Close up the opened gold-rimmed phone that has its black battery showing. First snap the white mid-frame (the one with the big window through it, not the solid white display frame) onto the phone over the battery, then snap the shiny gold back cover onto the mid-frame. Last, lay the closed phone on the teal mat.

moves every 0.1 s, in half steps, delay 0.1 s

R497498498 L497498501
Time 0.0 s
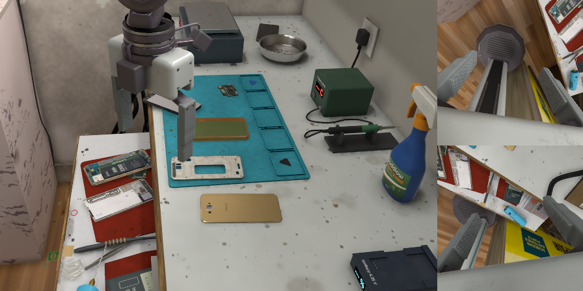C536 R482596382500600500581500442104e457501331 L386587445500600500582500442104e351496491

R497494501 L497494501
R497482501e502486504 L496484500e503486499
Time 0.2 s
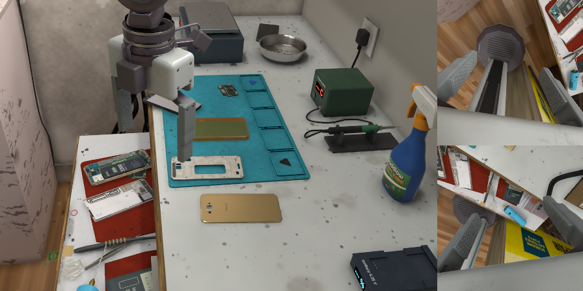C536 R482596382500600500581500442104e457501331 L386586445500600500582500442104e351496491

R496466500e502468504 L497468498e503470499
R497452498e501456503 L497454498e501458498
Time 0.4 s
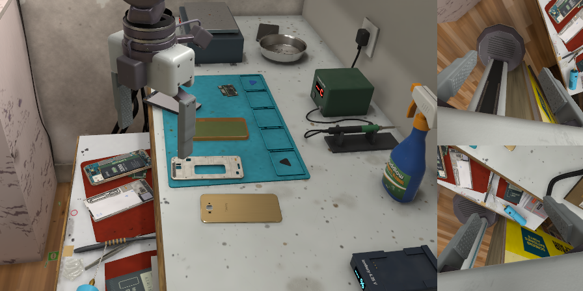C536 R482593382500600500581500442104e457498331 L386583445500600500582500442104e351493491

R497446498e499454502 L497448498e498454499
R498448499e501454503 L496448500e498454499
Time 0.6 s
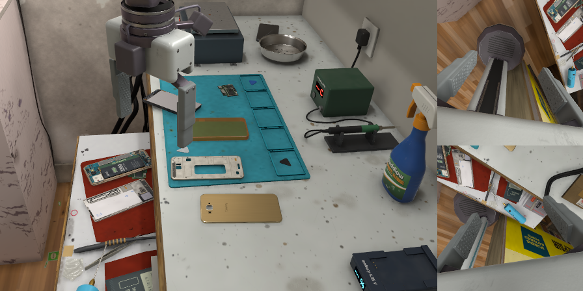C536 R482587382500600500581500442104e456493331 L386578445500600500582500442104e351488491

R497454501e502456504 L497454501e503456499
R496456500e502458504 L497458501e503458499
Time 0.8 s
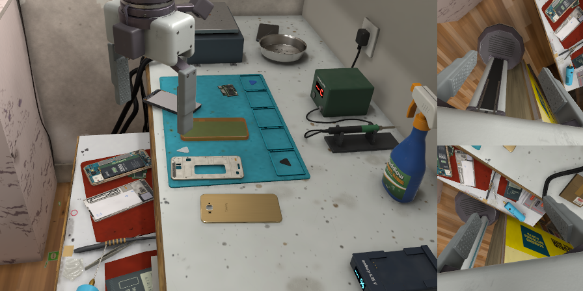C536 R482583382500600500581500442104e456490331 L386574445500600500582500442104e350485491

R497454501e502458504 L498456499e503458499
R498454499e502458504 L497456498e503458499
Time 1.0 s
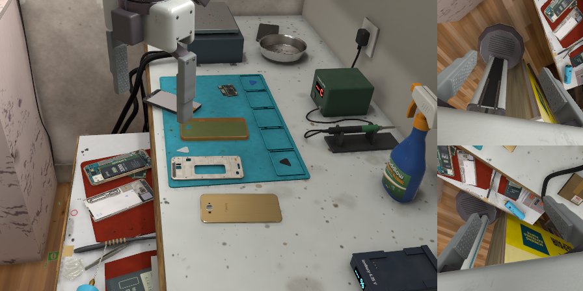C536 R482578382500600500581500442104e456484331 L386568445500600500582500442104e350478491

R497458498e503460502 L496458500e503460499
R496458500e503460502 L496460500e503462499
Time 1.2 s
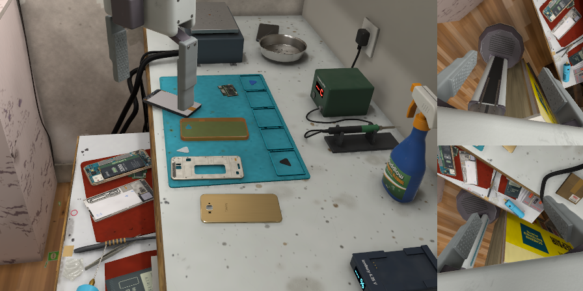C536 R482574382500600500581500442104e456481331 L386565445500600500582500442104e350476491

R496464500e505464503 L496466500e506466502
R496478500e507474504 L498478499e509476501
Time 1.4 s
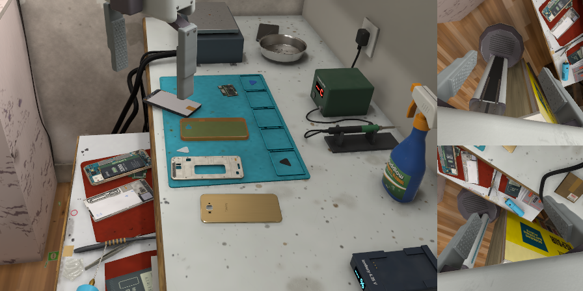C536 R482569382500600500581500442104e456475331 L386560445500600500582500442104e351470491

hold
R498498499
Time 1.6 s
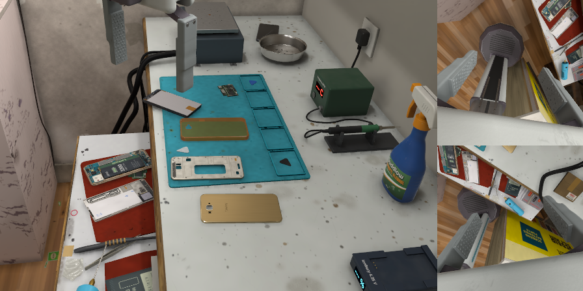C536 R482569382500600500581500442104e457474331 L386559445500600500582500442104e352469491

L496498500
hold
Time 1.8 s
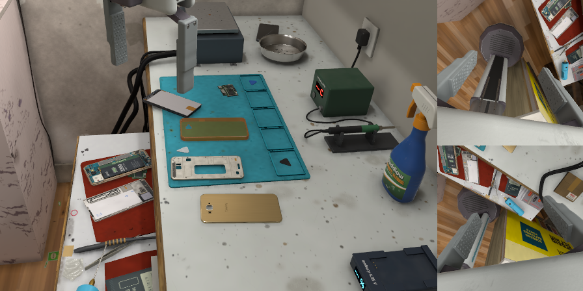C536 R482569382500600500581500442104e457474331 L386559445499600500582500442104e351469491

hold
Re506510499
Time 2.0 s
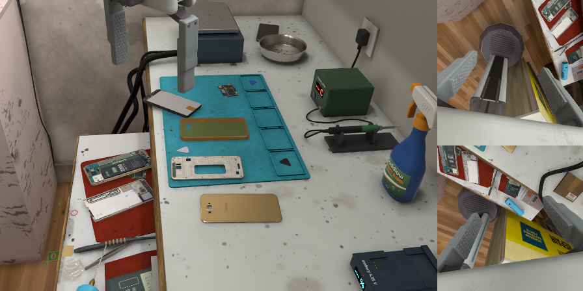C536 R482569382500600500581500442104e457474331 L386559445500600500582500442104e351469491

Re510524495
Re514536492
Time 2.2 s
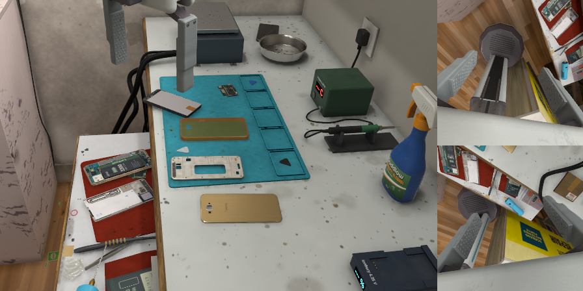C536 R482568382500600500581500442104e457474331 L386559445500600500582500442104e351469491

R504510498501506498500
R514532497505518496500
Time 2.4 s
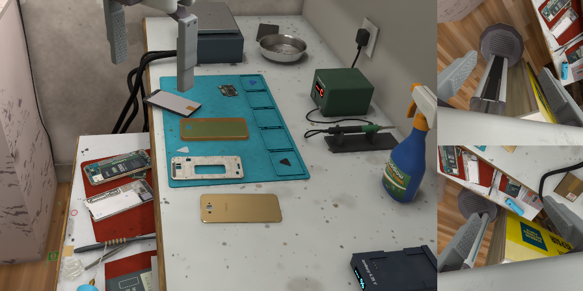C536 R483569382500600500581500441104e459480329 L386559445500600500582500442104e351469491

R524550496509528494500
R531562496510532492500
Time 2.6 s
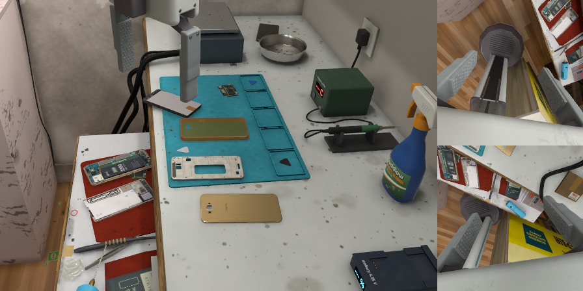C536 R485575381502600503574501433104e460485327 L386559445500600500582500442104e351469491

R534568498510534492500
R533572500510536492500
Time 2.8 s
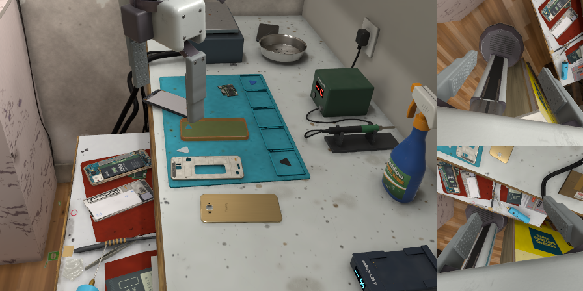C536 R489582381505600506566501425104e461491326 L386559445500600500582500442104e351469491

R530576505510536492500
R525584513507536493500e518582505
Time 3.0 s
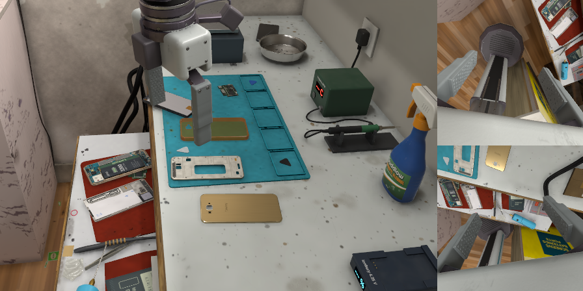C536 R493590382509599509555503417104e462498325 L386559445500600500582500442104e351469491

R520588520506536494500e518626505
R515590526506534494500e509662508 Le503502499
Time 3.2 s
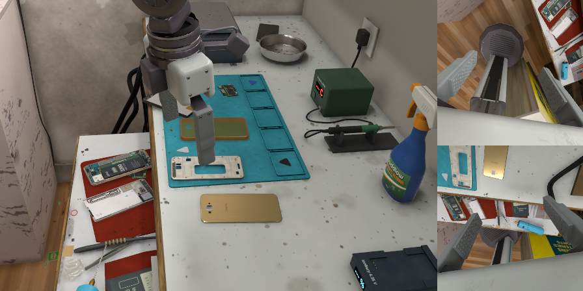C536 R495599384512599510544504410104e464509326 L386559445500600500582500442104e351469491

R507588533504530493500e503650521
R501586548503526492500e506620544
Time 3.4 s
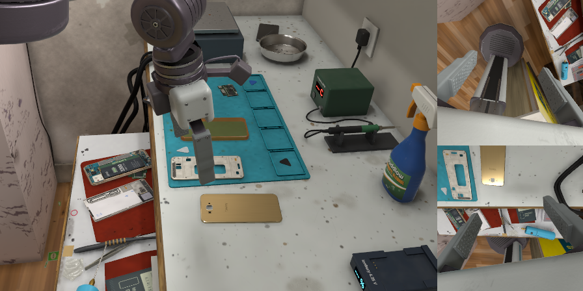C536 R496607386513599510536505407104e464518326 L386559445500600500582500442104e351469491

R496584559501524491500e509594557
R490580572499522490500e511580569
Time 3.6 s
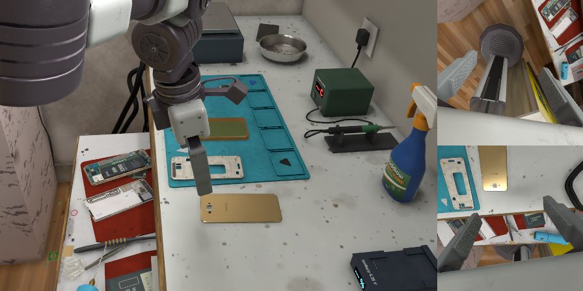C536 R497618393517598509525504403104e465535332 L386559445500600500582500442104e351469491

R489570581500518488497e510570577
R488560587499514487500e504574583
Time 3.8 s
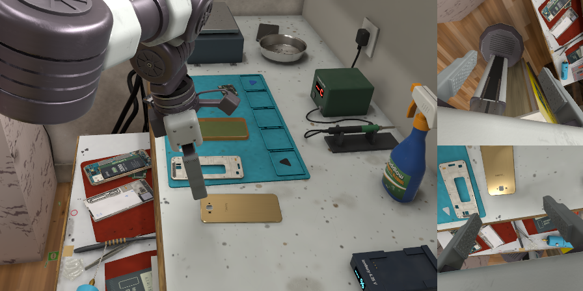C536 R496626401522597507519503402104e466542340 L386559445500600500582500442104e351469491

R486552590500512486492e498574589
R482540595499510483500
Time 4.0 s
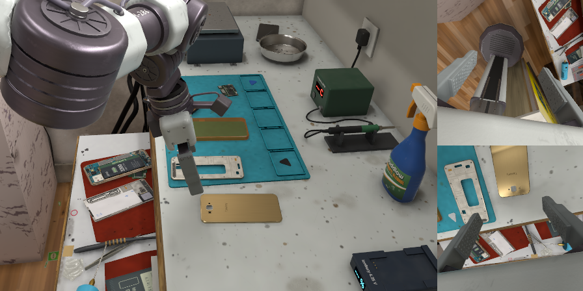C536 R494632411526596506514502401097e466550350 L386559445500600500582500442104e351469491

R483528598500506481495
R482518595500504481500
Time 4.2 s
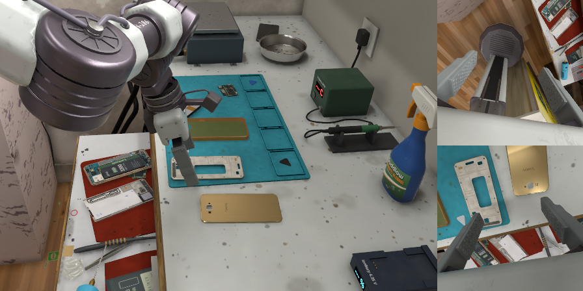C536 R493636421533594505512501401092e465557359 L386559445500600500582500442104e351469491

R484514585502504482500
R488508564501502487500
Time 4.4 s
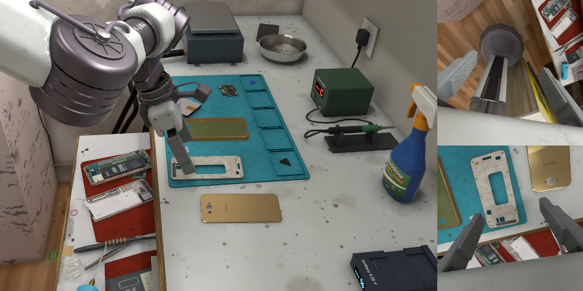C536 R492638430539592504510500401092e464561368 L386559445500600500582500442104e351469491

R490506541501502491500
R495500518
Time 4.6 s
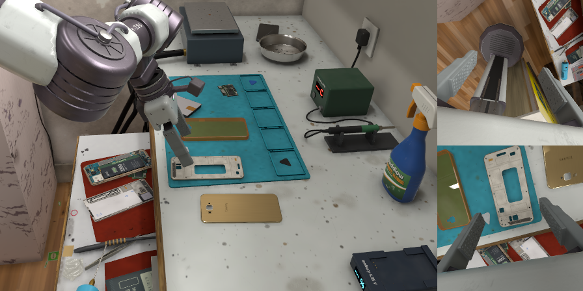C536 R491638435542591504510500400092e462563373 L386559445500600500582500442104e351469491

R497498505499500497497
hold
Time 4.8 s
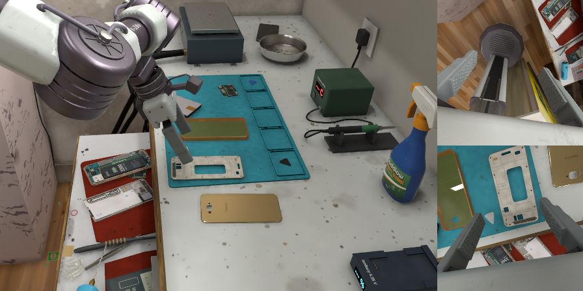C536 R491639436542591504509500400092e462563373 L386559445500600500582500442104e351469491

R496498500
hold
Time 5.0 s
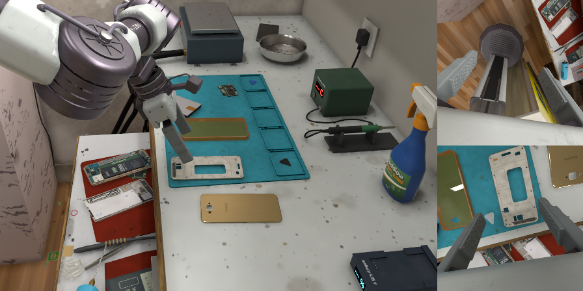C536 R491639436543590504510500400089e462563374 L386559445500600500582500442104e351469491

hold
hold
hold
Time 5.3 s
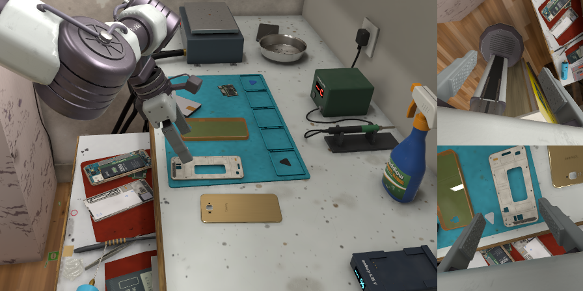C536 R491639436542590504510500400089e462563374 L386559445500600500582500442104e351469491

hold
R497496498
R495494497
hold
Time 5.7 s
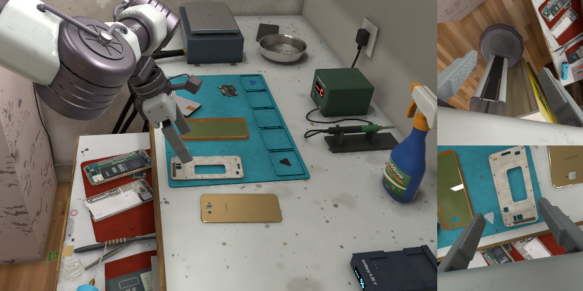C536 R491638435542590504510500400089e462563374 L386559445500600500582500442104e351469491

hold
R501500498
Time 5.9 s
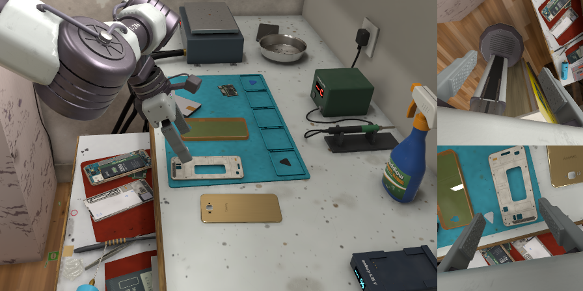C536 R490638435542590504510500400089e462563373 L386559445500600500582500442104e351469491

R518516495502500501500
R536534492
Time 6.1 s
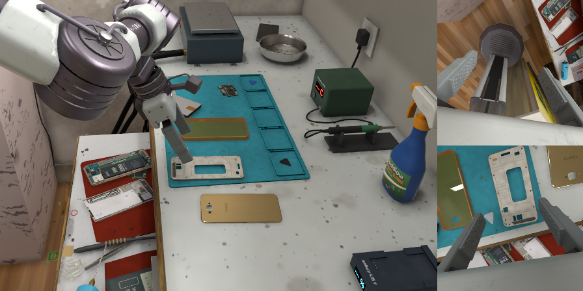C536 R492640435542591504510500400089e462563373 L386559445500600500582500442104e351469491

R541540491
R536534492
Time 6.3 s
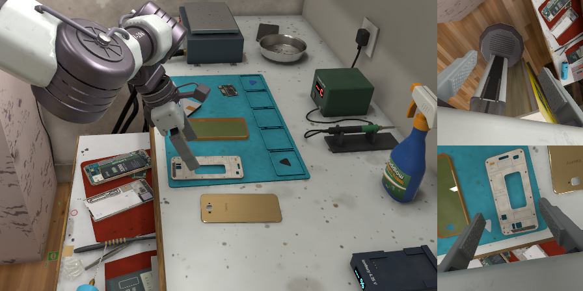C536 R497644434542591504509500400089e462563371 L386559445500600500582500442104e351469491

R522524495
R508518498
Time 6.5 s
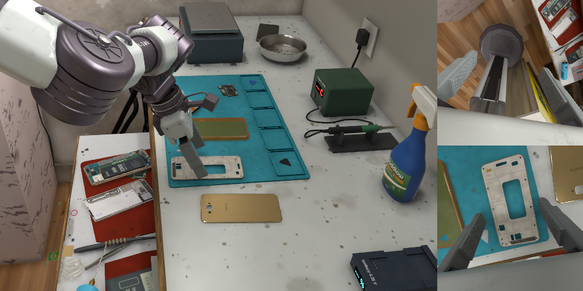C536 R500648434542591504509500400089e462564371 L386559445500600500582500442104e351469491

R501516498
R497516498
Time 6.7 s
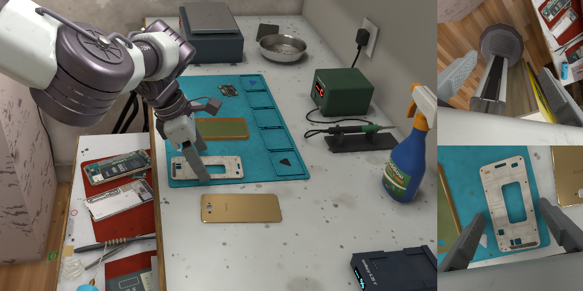C536 R500649434542591504510500400089e462564371 L386559445500600500582500442104e351469491

R497510498
hold
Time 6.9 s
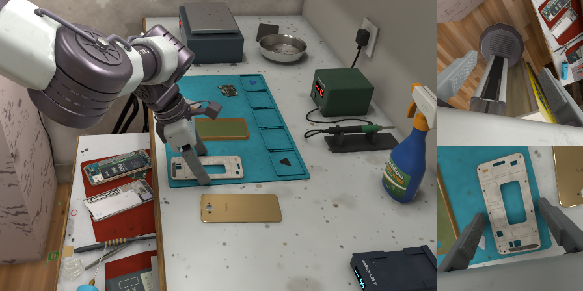C536 R500650433542591504510500400088e461564371 L386559445500600500582500442104e351469491

hold
hold
R497502501502500501490
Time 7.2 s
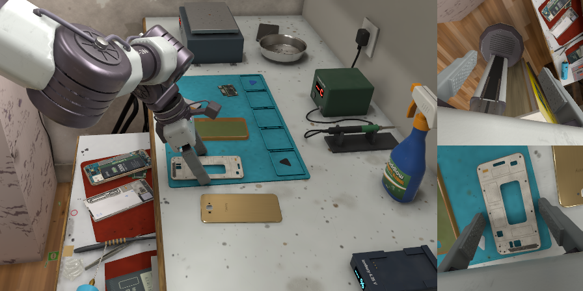C536 R500650433542590504510500400088e461564371 L386559445500600500582500442104e351469491

R497502501502500501490
R497502501502500501490
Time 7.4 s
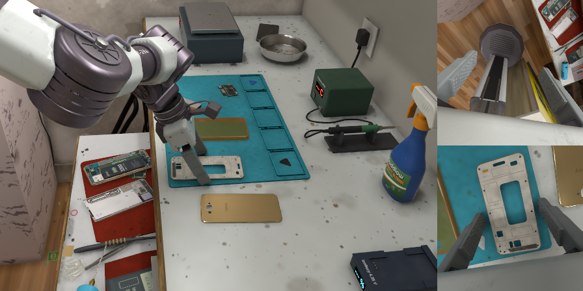C536 R500650433542591504510500400087e461564371 L386559445500600500582500442104e351469491

R496500502500500500492
hold
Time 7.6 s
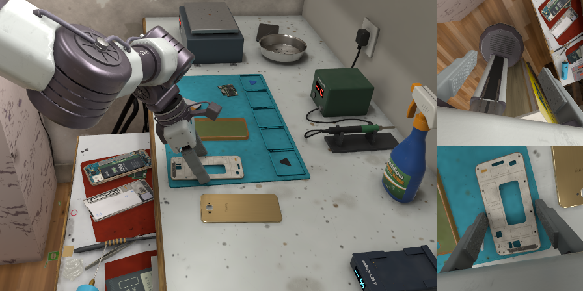C536 R500651433542591504509500400076e461565371 L386559445500600500582500442104e351469491

hold
hold
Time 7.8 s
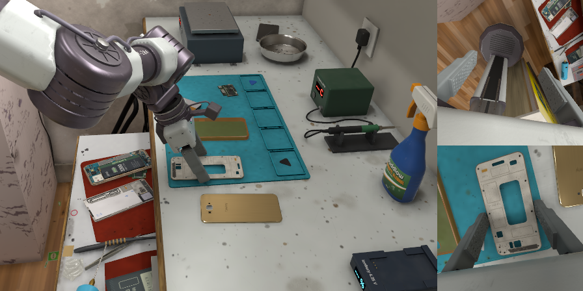C536 R500651433542591504509500400075e461565371 L386559445500600500582500442104e351469491

R498498499500500500495
R494486498
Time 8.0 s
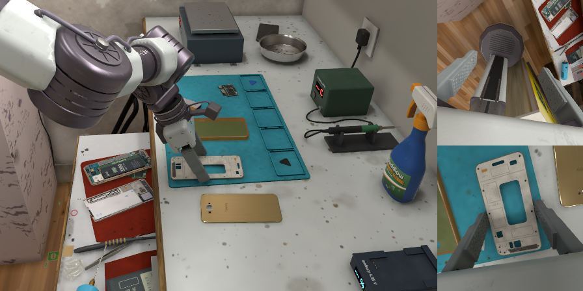C536 R500651434542591504509500400075e461565371 L386559445500600500582500442104e351469491

R489464498502498501500
R468456491500492500500
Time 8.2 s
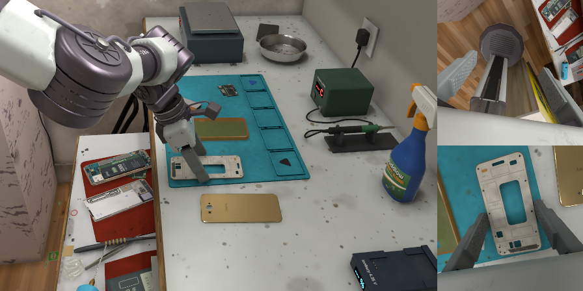C536 R499649434542591504510500400075e462564370 L386559445500600500582500442104e351469491

R433468479500482500500e504490464
R404486472500476500500e498496454
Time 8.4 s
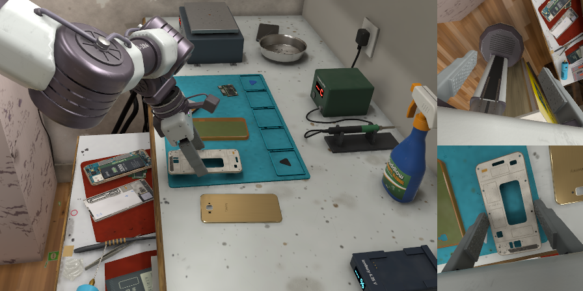C536 R495645433542591506514501401075e462563366 L386559445500600500582500442104e351469491

R392496469500472500500
R389498470500472500500
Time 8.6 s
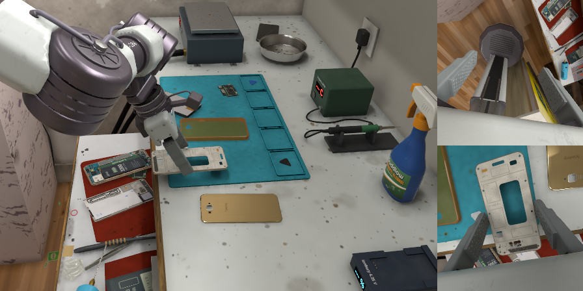C536 R488644430541591509520501402075e462563363 L386559445500600500582500442104e351469491

R390498468498472499500
R391500471500472500500
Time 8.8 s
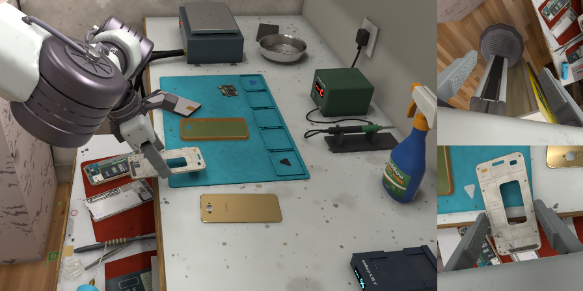C536 R474644426540591515533501405075e460564356 L386559445500600500582500442104e351469491

R398500474500474500500
R418498477499480502500
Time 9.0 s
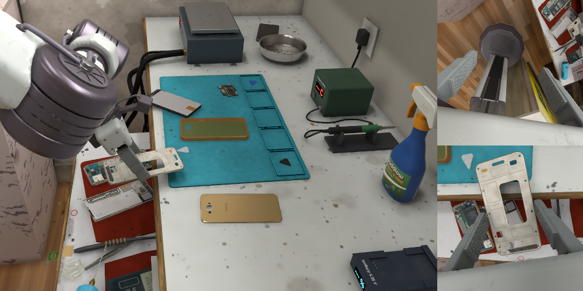C536 R463644423539590518542501409075e459565353 L386559445500600500582500442104e351469491

R438498482499484502500
R461500490500490500500
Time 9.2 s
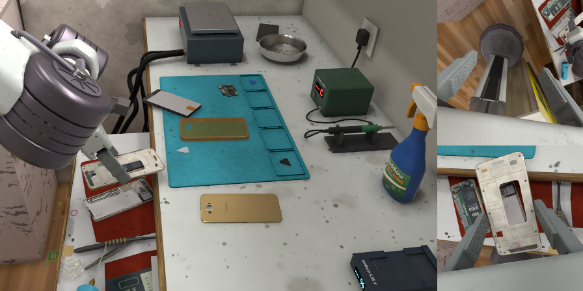C536 R455644421537591521548501412075e458566351 L386559445500600500582500442104e351469491

R483500497
hold
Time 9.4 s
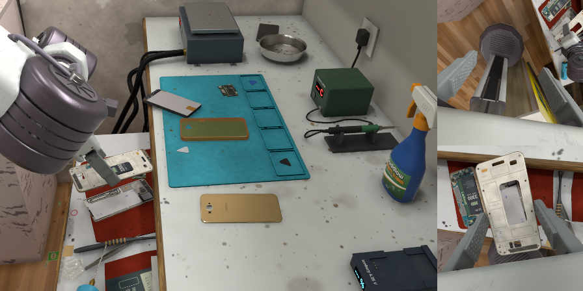C536 R452644420536591522551501414075e457566351 L386559445500600500582500442104e351469491

hold
hold
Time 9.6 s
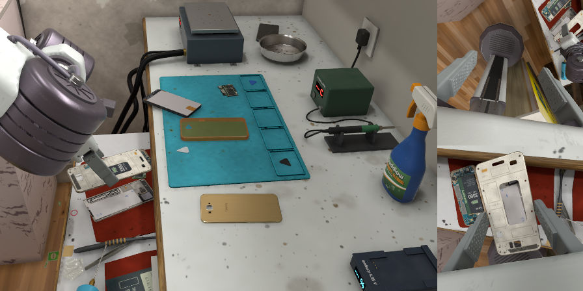C536 R452644420536591522551501414075e457566350 L386559445500600500582500442104e351469491

hold
R497498501
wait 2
R484508521e495516530
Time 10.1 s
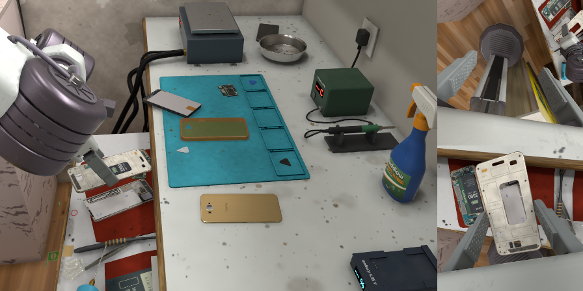C536 R452644420536591522551501414075e457566351 L386559445500600500582500442104e351469491

R471520543
R463532566
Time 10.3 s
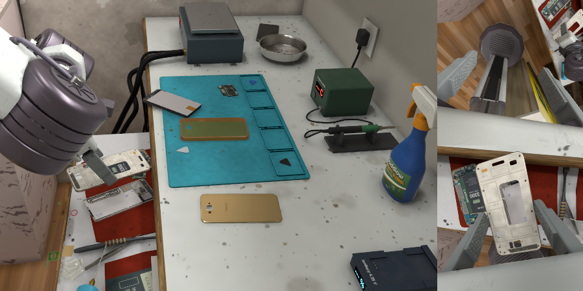C536 R449646424536591522551501414075e456569356 L386559445500600500582500442104e351469491

R465540577498502499500
R472542586499502497500
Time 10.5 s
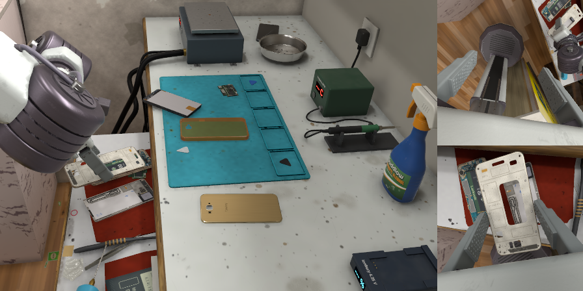C536 R446651433537591521550500414075e452575363 L386559445500600500582500442104e351469491

R478540583e481522578
R490534569500500496500e493506567
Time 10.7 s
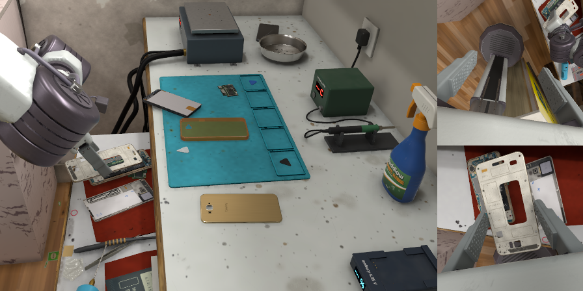C536 R444656441537590521550499413075e449578372 L386559445500600500582500442104e351469491

R500530552
R512524534
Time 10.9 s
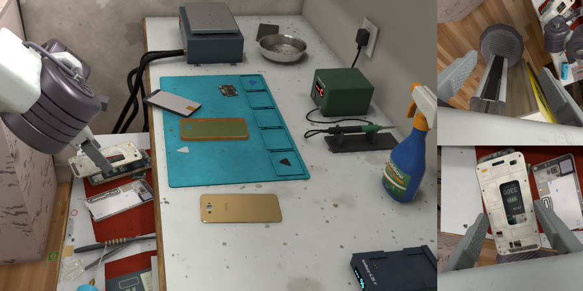C536 R444659447539590520550498413075e449578377 L386559445500600500582500442104e352469491

R520520520
R524518510
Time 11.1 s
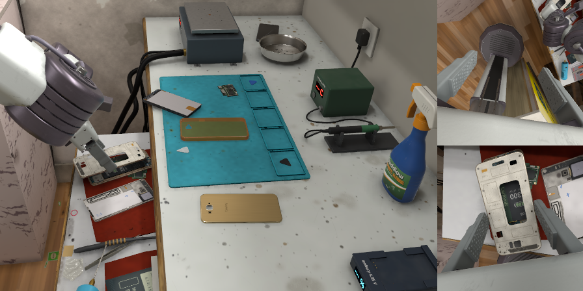C536 R446662450539590521550499413075e450577379 L386559445500600500582500442104e352469491

R523514505
R512508500
